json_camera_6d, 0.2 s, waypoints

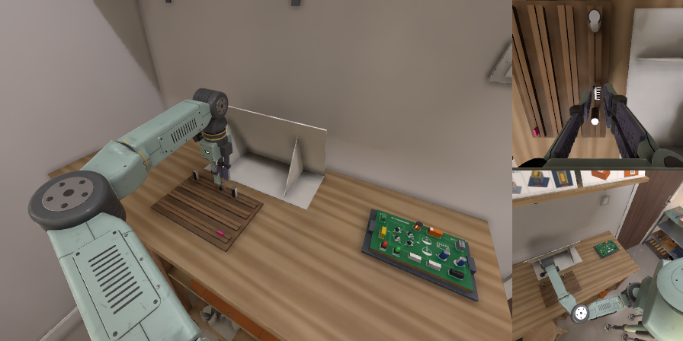R -115 19 728, 0 78 63, 52 -54 66, 20. Base. Camera 540, 0 -78 -62
{"arm": {"position": [-0.115, 0.019, 0.728], "rotation": [-0.855, -0.322, 0.407, 0.519, -0.538, 0.664], "gripper": 0.020}, "base": [0.000, 0.000, 0.000]}

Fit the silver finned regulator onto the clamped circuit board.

{"arm": {"position": [-0.115, 0.026, 0.735], "rotation": [-0.855, -0.322, 0.407, 0.519, -0.538, 0.664], "gripper": 0.020}, "base": [0.000, 0.000, 0.000]}
